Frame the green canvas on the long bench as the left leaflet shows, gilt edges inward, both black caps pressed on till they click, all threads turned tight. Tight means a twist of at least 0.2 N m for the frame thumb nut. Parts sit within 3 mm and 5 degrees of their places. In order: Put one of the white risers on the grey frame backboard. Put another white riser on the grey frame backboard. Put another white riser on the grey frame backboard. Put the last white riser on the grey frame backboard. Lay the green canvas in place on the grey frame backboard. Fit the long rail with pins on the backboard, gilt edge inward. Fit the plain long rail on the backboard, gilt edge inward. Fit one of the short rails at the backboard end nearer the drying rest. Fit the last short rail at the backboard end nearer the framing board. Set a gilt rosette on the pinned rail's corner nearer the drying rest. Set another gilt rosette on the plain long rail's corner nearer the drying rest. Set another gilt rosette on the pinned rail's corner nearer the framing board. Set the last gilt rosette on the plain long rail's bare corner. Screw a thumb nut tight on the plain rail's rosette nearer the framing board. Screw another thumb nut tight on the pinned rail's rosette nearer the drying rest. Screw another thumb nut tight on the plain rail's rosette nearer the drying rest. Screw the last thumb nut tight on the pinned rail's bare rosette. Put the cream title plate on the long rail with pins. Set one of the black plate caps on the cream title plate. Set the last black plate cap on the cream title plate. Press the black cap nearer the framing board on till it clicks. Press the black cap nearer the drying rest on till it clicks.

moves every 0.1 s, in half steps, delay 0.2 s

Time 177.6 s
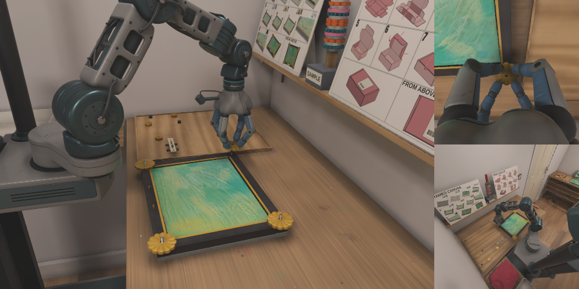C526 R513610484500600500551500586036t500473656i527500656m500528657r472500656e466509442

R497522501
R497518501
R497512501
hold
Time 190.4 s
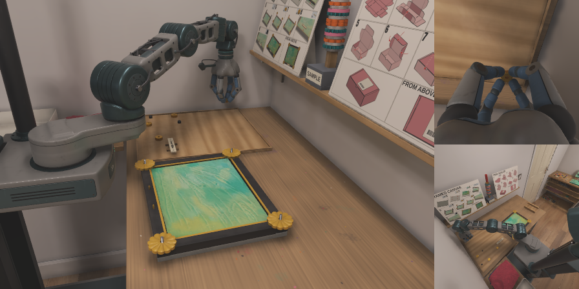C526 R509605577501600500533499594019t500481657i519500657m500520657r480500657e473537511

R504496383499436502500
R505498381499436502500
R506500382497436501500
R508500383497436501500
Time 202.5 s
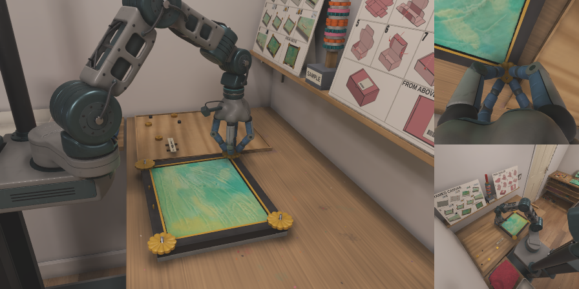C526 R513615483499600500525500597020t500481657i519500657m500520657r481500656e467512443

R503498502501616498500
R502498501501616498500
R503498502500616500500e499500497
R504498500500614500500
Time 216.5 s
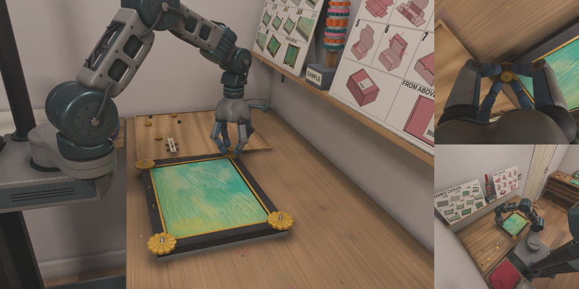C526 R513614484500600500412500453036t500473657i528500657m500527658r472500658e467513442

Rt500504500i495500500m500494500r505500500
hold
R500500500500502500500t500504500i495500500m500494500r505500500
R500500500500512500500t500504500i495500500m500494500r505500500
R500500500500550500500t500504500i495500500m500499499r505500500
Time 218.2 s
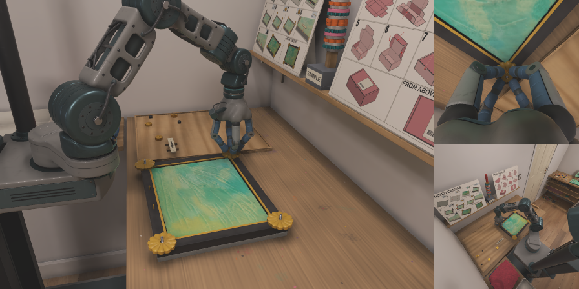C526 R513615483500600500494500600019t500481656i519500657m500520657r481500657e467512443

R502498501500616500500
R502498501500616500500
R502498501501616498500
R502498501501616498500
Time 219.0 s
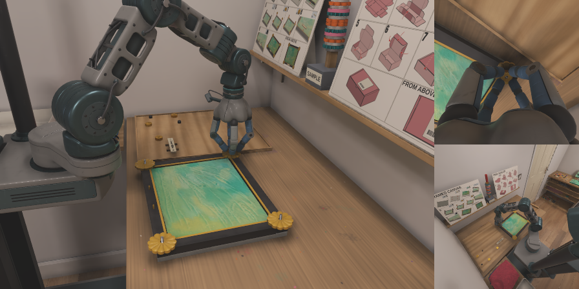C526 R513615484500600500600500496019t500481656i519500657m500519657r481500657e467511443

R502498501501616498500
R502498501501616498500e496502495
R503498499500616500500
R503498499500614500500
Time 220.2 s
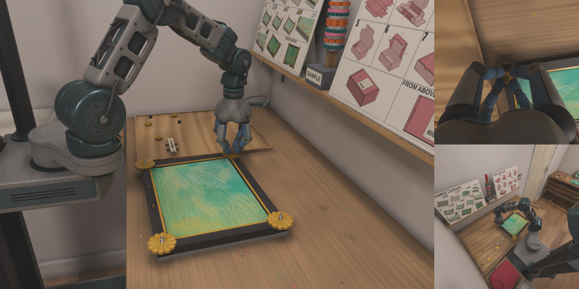C526 R513615484500600500439500421019t500481656i519500657m500520657r481500657e468510444

Ri476501486m501475486r523501486
Rt500506497i488501494m500487494r512501494
R500496500500498500500t500501500i501500500m500500501r500500501
R500496500500496500500t500498500i502500500m500502500r498500500
R501498498500494500500t500496500i504500500m500504500r496500500
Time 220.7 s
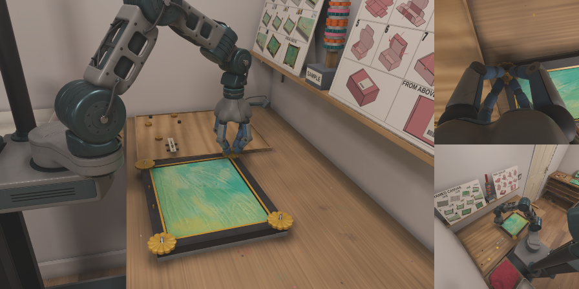C526 R513615484500600500439500421021t500481656i520500657m500521658r480500658e468510444

R501500498500470500500t500493500i506500500m500506499r494500499
R500500500500428500500t500495501e497506496
R500500500500398500500t500497501
R498498499500386500500
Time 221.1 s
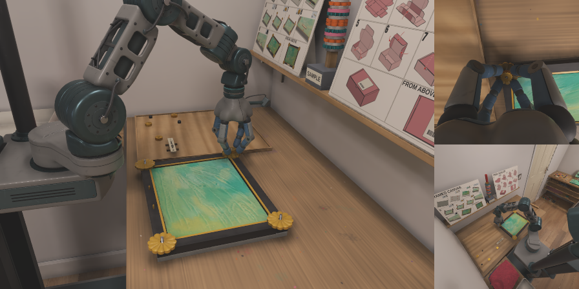C526 R513614484500600500460500408033t500474657i526500657m500526658r474500657e468511443

R500500500500384500500t500499500
R500500500500384500500t500499500
R500500500499384502500e497508496
R500500500499384502500
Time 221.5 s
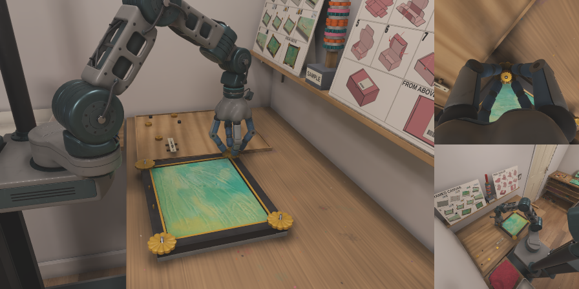C526 R513614484500600500541500409036t500473657i527500657m500528658r473500657e467510443

R500500500502386501500
R500500500502386501500
R500500500500384500500
R500500500500384500500
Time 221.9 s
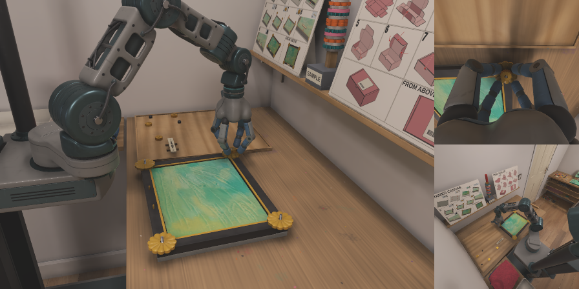C526 R513614484500600500591500459036t500473657i527500657m500528658r473500657e467511443

R500500500500386500500
R500500500500386500500
R500500500500384500500e500504500
R500500500500384500500
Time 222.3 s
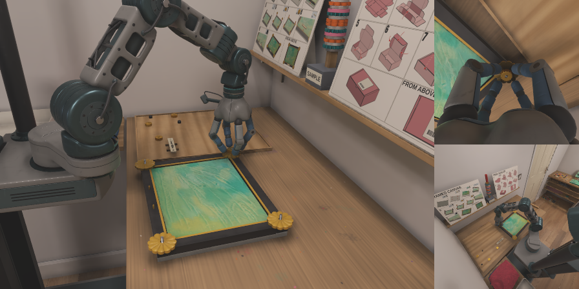C526 R513614484500600500592500539036t500473657i527500657m500528658r473500657e467511443

R500498500500384500500
R500498500500386500500
R499500502500386500500e500506500
R500500500500384500500
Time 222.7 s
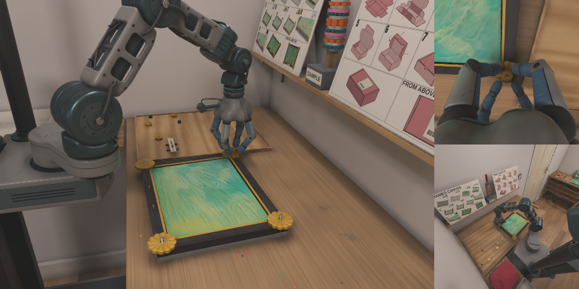C526 R513614484500600500522500597036t500473657i527500657m500528658r473500657e467511443

R500500500500384500500
R500500500500384500500
R500500500500386500500
R500500500500386500500
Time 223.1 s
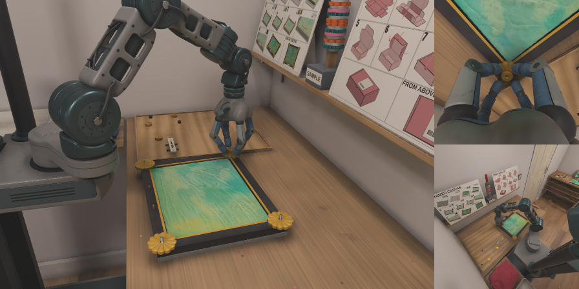C526 R513614484499600500452500588036t500473657i527500657m500528658r473500657e467512442

R500502500500384500500e498504499
R500502500500384500500
R498502499500386500500
R500500500501386498500
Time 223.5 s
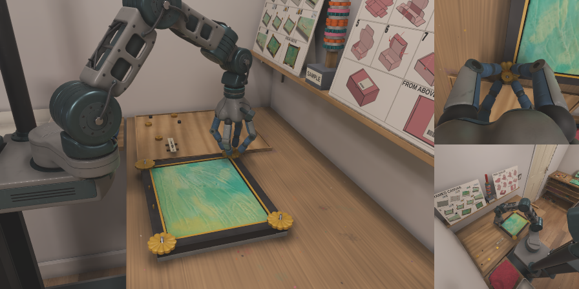C526 R513615484499600500401499513036t500473657i527500657m500528658r473500657e467512443

R500500500500410500500
R500500500500454500500
R500502500500486500500
hold
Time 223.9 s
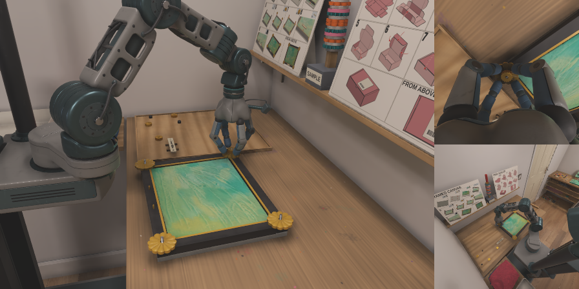C526 R513615484500600500411500454036t500473657i527500657m500528658r473500657e467512443

hold
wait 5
Rt500504500i495500500m500494500r504500500
R500500500500502500500
R500500500500504500500t500504500i495500500m500494500r504500500
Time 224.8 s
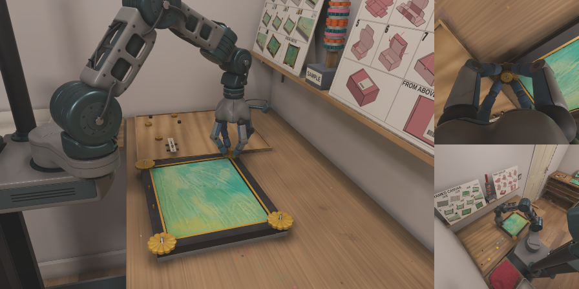C526 R513615484500600500412500453036t500473657i527500657m500528658r473500657e467512443

R500500500500512500500t500504500i495500500m500494500r504500500
R500500500500550500500t500504500i495500500m500494499r504500500e497504496
R500502500500592500500t500504500i495500500m500499499r504500500
R502506501500612500500t500501500i498500499m500497499r501500500
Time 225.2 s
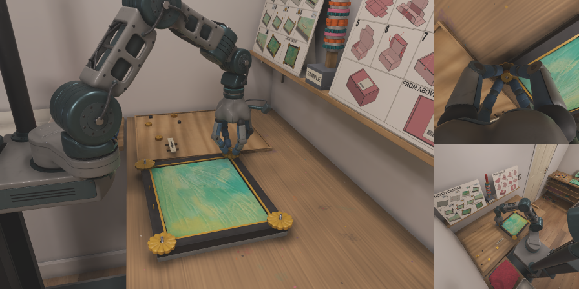C526 R513615484500600500410500456025t500478657i522500658m500522658r477500657e467512443

R502510501500618500500t500511494i482500490m500479490r518500491
R499514502500618500500t500522486i466500477m500463476r534500477e502508501
R501516503498618499500t500529480i457500465m500454464r543500466
R502516501498618499500t500528482i458500467m500456466
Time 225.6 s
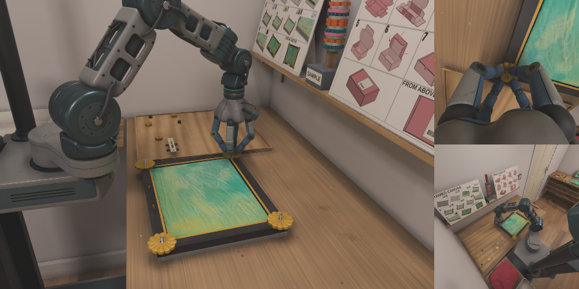C526 R513615483499600500407499538020t500481657i519500657m500520657r479500657e468512443

R502514501498618499500i458500467m500456466
R502514501498618499500r542500468
R503514502498620499500
R503514502498620499500e501506503
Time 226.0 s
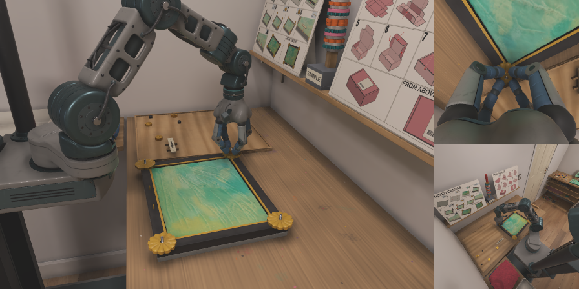C526 R513615483499600500457500590018t500482656i518500656m500519657r480500656e468512443

R503514499498618499500e503510504
R503514499500618500500e503506502
R503514499500620500500e506502506
R503514499499620502500e505506503
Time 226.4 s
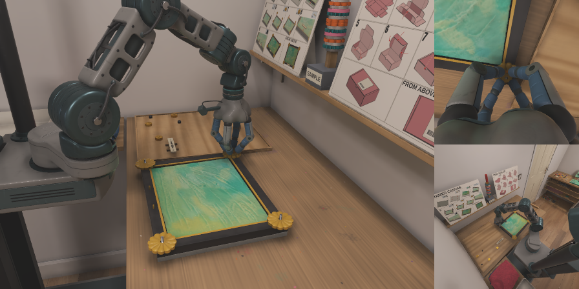C526 R513615484500600500549500587018t500482656i518500656m500519657r480500656e467512443

R503514499499618502500
R503514499499618502500
R503514499499620502500
R501514498499620502500
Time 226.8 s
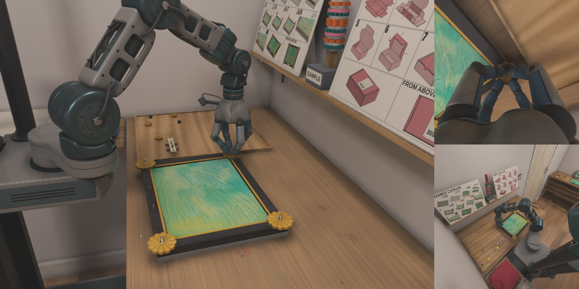C526 R513615484500600500598499521018t500481656i518500656m500519657r480500656e467512443

R501514498499620502500
R501514498499622502500e505506503
R501514498500622500500e501512498
R501514498500622500500e501510498
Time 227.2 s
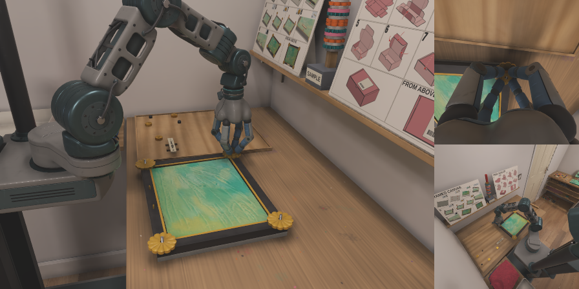C526 R513615484500600500581500441018t500481656i518500656m500519657r480500656e468511444

R499514497502624501500e504502500
R498516499502624501500
R496516500499616502500
R495520502499576502500t500525484i468500474m500459467r544500466
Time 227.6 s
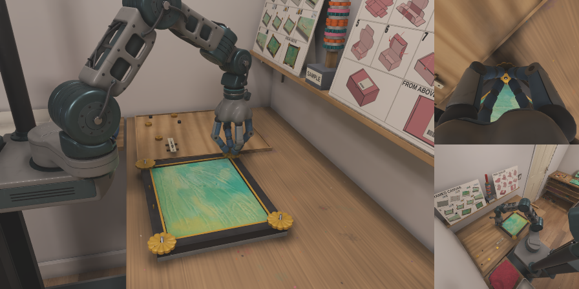C526 R514615483500600500520500402017t500481656i516500655m500517656r479500657e468512443

Rt500522485i467500473m500464471r537500471
hold
hold
Rt500520487i470500476m500467475r534500475
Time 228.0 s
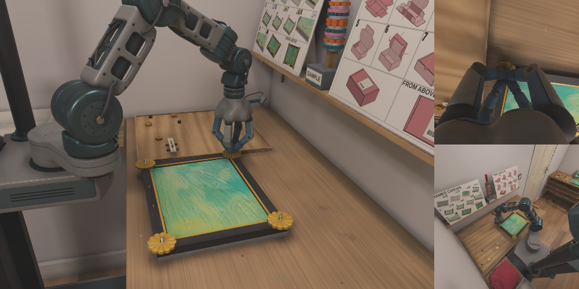C526 R513614483500600501467501405008t500486654i511500653m500513654r484500654e468511443

Rt500507495i487500490m500484489r518500489
Rt500493502i508500502m500506501r497500500
Rt500487504i517500504m500515503r489500503
Rt500485505i519500506m500517505r487500504
R498522503499502502500t500483506i521500507m500519506r484500506
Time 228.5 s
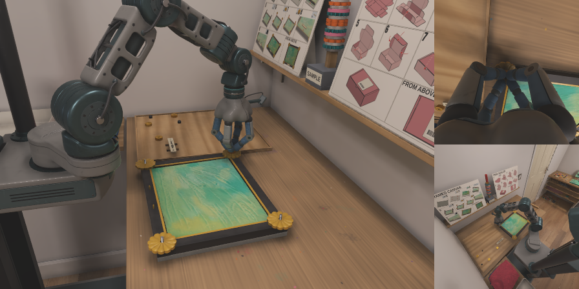C526 R513614483500600500466501406011t500484653i513500652m500514653r484500653e468511443

R499518502t500494502i511500504r481500508
Rt500501500i502500500m500502500r478500509
R499502502i497500499m500497499r476500510
R499476502i496500499r473500511
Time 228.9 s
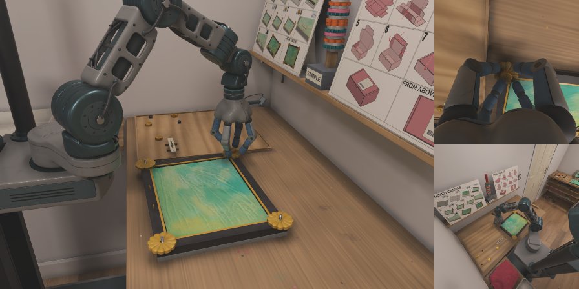C526 R513615483499600500465500406044t500469658i532500659m500532658r484500651e468511443

R500456500m500497500r486500506
R500448500r505500499
R500464500r511500497
R502484501r510500497
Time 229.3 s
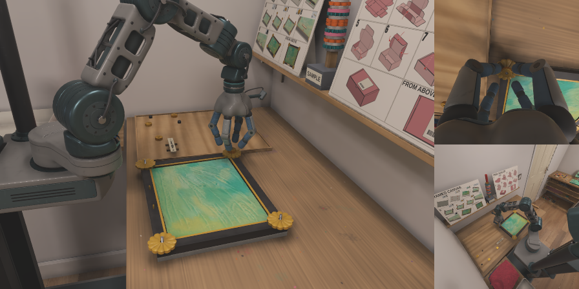C526 R513609484500600500465500406037t500472658i528500658m500528658r461500661e466509442

Rr505500498
hold
hold
B496500500
B483500500
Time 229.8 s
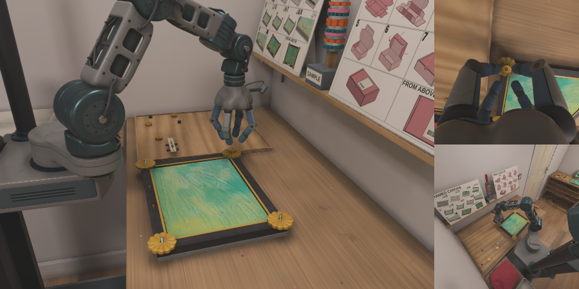C526 R513606484500600500465500406037t500472658i527500658m500527658r472500658e465508441

B468500500
R494496499 B458500500
B458500500
B466500500
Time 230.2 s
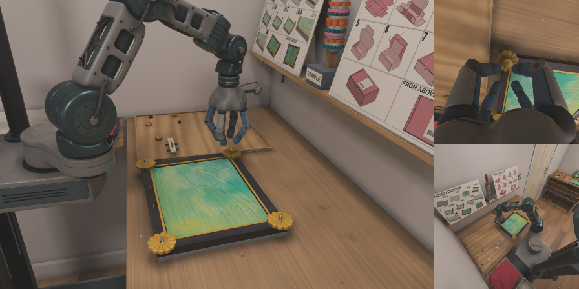C526 R506606482499600500465500406037t500472658i527500658m500527658r472500658e458508439

B481500500
hold
hold
hold
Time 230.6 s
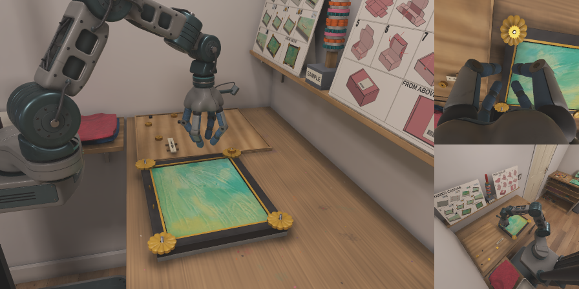C526 R492605478500600500465500406037t500472658i527500658m500527658r472500658e444508436

hold
hold
R499500502500496500500
R490500510500476500500
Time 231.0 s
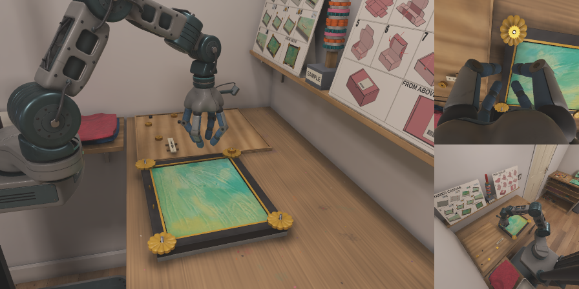C526 R492606478500600500465500406037t500472658i527500658m500527658r472500658e444508436

R478500522500450500500
R469500531500432500500
R465500533500424500500
R464500535500420500500
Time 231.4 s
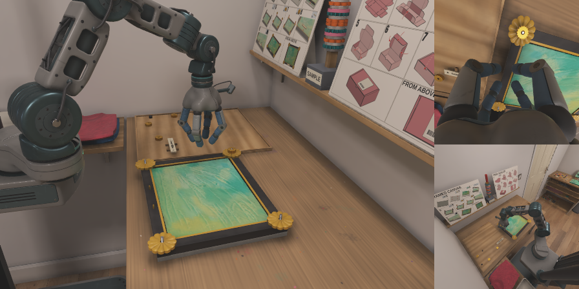C526 R489606481500600500489500401037t500472658i527500658m500527658r472500658e443507437

R466500536500418500500
R464500535500418500500
R464500535500420500500
R464500535500420500500
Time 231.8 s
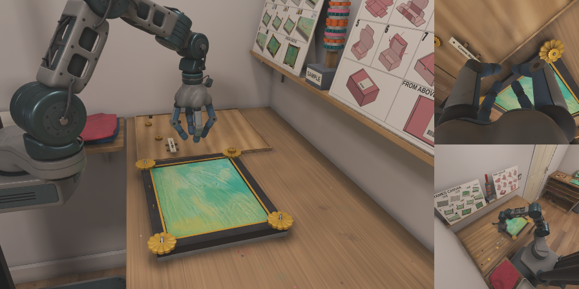C526 R483606488500600500539500408037t500472658i527500658m500527658r472500658e441507440

R464500535500418500500e489504515
R464500535500418500500e487506515
R464500535500420500500
R464500535499420502500
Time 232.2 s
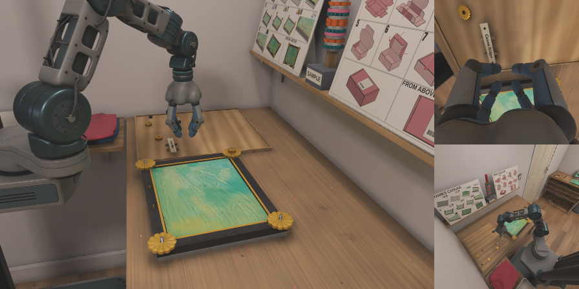C526 R475606496500600500587499451037t500472658i527500658m500527658r472500658e438507444

R466500536499418502500
R466500536502418501500
R464500535502418501500
R464500535500420500500
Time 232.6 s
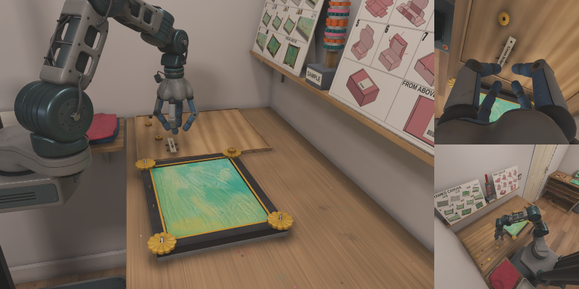C526 R468606504500600499600500508037t500472658i527500658m500527658r472500658e437507448

R464500535500420500500
R464500535500420500500
R464500535500418500500
R464500535500418500500e490510522
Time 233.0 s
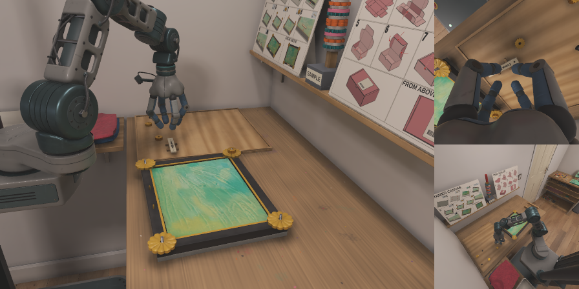C526 R460606511500600500578500562037t500472658i527500658m500527658r472500658e435507453

R466504536500420500500
R469522531500428500500
R474542527500440500500
R485550515500464500500
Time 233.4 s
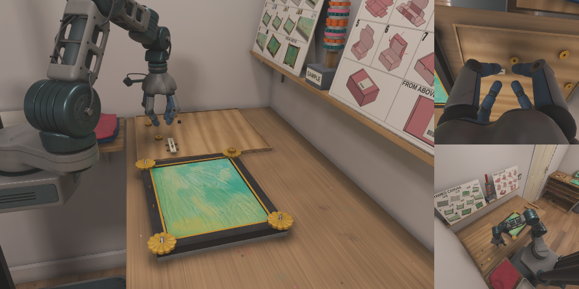C526 R453606519500600500531500595037t500472658i527500658m500527658r472500658e433509459

R493544505500486500500
R500528500
R500510500
hold
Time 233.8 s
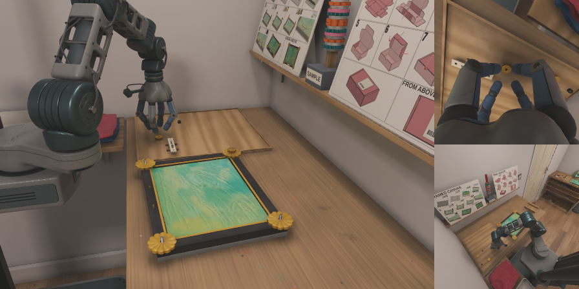C526 R450616522500600500509500600037t500472658i527500658m500527658r472500658e434512464

hold
hold
R501514498
R501530498
